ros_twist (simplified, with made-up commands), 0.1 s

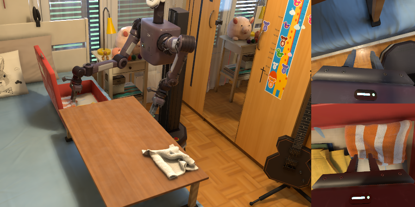R 646 -90 632, 24 0 -97, 0 -100 0, 28. L 252 340 668, 42 0 -91, -31 -94 -15, 40. Base. Camera 1144 1886 1751, -44 -75 -49, -88 48 6

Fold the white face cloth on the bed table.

right_twist: {linear: {x: -0.019, y: -0.022, z: 0.124}, angular: {x: 0.02, y: -0.12, z: 0.01}}
right_gripper: {position: 0.034}
left_twist: {linear: {x: 0.000, y: 0.000, z: 0.000}, angular: {x: 0.00, y: 0.00, z: 0.00}}
left_gripper: {position: 0.040}
cmd_vel: {linear: {x: 0.000, y: 0.000}, angular: {z: 0.00}}
